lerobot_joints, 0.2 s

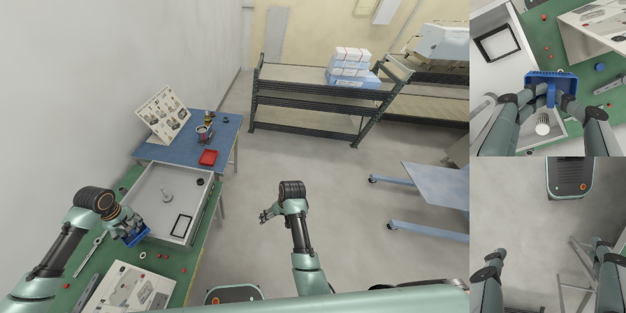R joints -3 -5 109 -6 -106 -92, 395 -214 954, 0 0 -100, 0 100 0, 126, tips 0 -75 146, 12 74 147, -12 74 147. L joints -7 40 114 41 -102 -26, 372 379 1004, -3 -1 -100, -75 66 2, 7, tips 0 17 145, 12 -7 146, -12 -7 146. Torso joints 900. Base. Camera 132 -4 1661, 67 -5 -74, -7 -100 0
{"right_j1.pos": -3.1, "right_j2.pos": -5.5, "right_j3.pos": 109.5, "right_j4.pos": -5.7, "right_j5.pos": -106.3, "right_j6.pos": -91.9, "right_grip.pos": 100, "right_thumb_x.pos": 0.0, "right_thumb_y.pos": -74.9, "right_thumb_z.pos": 145.6, "right_index_x.pos": 11.5, "right_index_y.pos": 73.6, "right_index_z.pos": 146.7, "right_middle_x.pos": -11.5, "right_middle_y.pos": 73.6, "right_middle_z.pos": 146.7, "left_j1.pos": -7.1, "left_j2.pos": 39.8, "left_j3.pos": 113.5, "left_j4.pos": 41.1, "left_j5.pos": -102.4, "left_j6.pos": -26.2, "left_grip.pos": 5, "left_thumb_x.pos": 0.0, "left_thumb_y.pos": 16.8, "left_thumb_z.pos": 144.8, "left_index_x.pos": 11.5, "left_index_y.pos": -7.2, "left_index_z.pos": 145.9, "left_middle_x.pos": -11.5, "left_middle_y.pos": -6.8, "left_middle_z.pos": 146.2, "t1.pos": 900.1, "forward.pos": 0.0, "left.pos": 0.0, "turn_left.pos": 0.0}

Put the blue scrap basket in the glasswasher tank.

{"right_j1.pos": -3.2, "right_j2.pos": -5.4, "right_j3.pos": 109.5, "right_j4.pos": -5.6, "right_j5.pos": -106.3, "right_j6.pos": -91.9, "right_grip.pos": 100, "right_thumb_x.pos": 0.0, "right_thumb_y.pos": -74.9, "right_thumb_z.pos": 145.6, "right_index_x.pos": 11.5, "right_index_y.pos": 73.6, "right_index_z.pos": 146.8, "right_middle_x.pos": -11.5, "right_middle_y.pos": 73.6, "right_middle_z.pos": 146.8, "left_j1.pos": -1.9, "left_j2.pos": 26.4, "left_j3.pos": 113.2, "left_j4.pos": 29.2, "left_j5.pos": -108.7, "left_j6.pos": -23.7, "left_grip.pos": 0, "left_thumb_x.pos": 0.0, "left_thumb_y.pos": 2.1, "left_thumb_z.pos": 138.4, "left_index_x.pos": 11.5, "left_index_y.pos": 3.0, "left_index_z.pos": 141.0, "left_middle_x.pos": -11.5, "left_middle_y.pos": 3.6, "left_middle_z.pos": 141.3, "t1.pos": 900.2, "forward.pos": 0.1, "left.pos": -0.1, "turn_left.pos": 0.0}
